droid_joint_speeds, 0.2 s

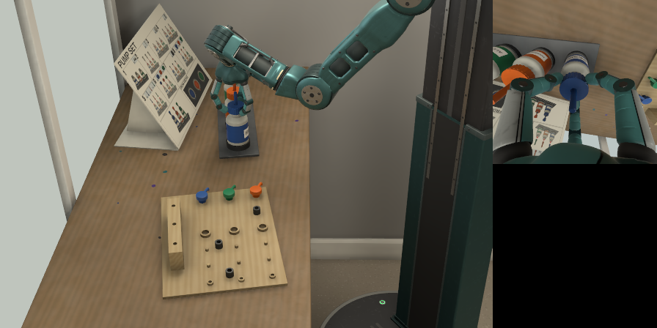R joints 54 31 84 -45 -106 -108, 288 -426 133, -2 -5 -100, 79 61 -4, 42, tips 0 -30 152, 24 14 151, -25 14 151. Torso joints 779. Base. Camera 1084 1072 1094, -40 -73 -56, -86 51 -5

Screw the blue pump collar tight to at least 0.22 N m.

[0.07, -0.35, 0.63, 0.45, 0.73, -1.23, 0.71, 0.000, -0.005, -0.001, 0.007, 0.003, 0.001, -0.008, 0.001, 0.001, 0.000, 0.000, 0.000, 0.00]
